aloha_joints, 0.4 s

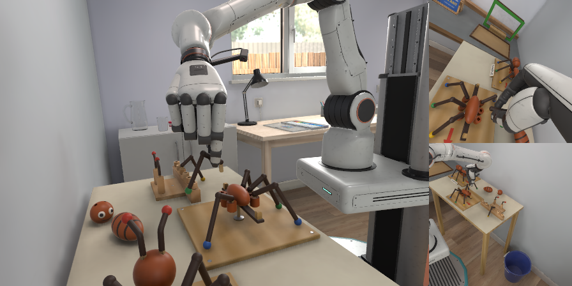R joints -14 11 103 23 72 -112, 526 267 860, 0 3 -100, 6 100 3, 0, tips 22 53 176, 23 80 178, 9 64 89, -15 61 80, -31 60 72. Torso joints 315. Base. Camera 582 763 992, -12 -97 -21, -99 13 -5
[-0.251, 0.184, 1.800, 0.408, 1.252, -1.954, 0.00, 0.022, 0.053, 0.176, 0.023, 0.080, 0.178, 0.009, 0.064, 0.089, -0.015, 0.061, 0.080, -0.031, 0.060, 0.072, 0.315, 0.000, 0.000, 0.000]

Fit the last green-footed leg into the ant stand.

[-0.277, 0.286, 1.756, 0.403, 1.324, -2.141, 0.00, 0.024, 0.070, 0.171, 0.026, 0.063, 0.172, 0.009, 0.064, 0.089, -0.014, 0.061, 0.080, -0.031, 0.059, 0.073, 0.315, 0.000, 0.000, 0.000]
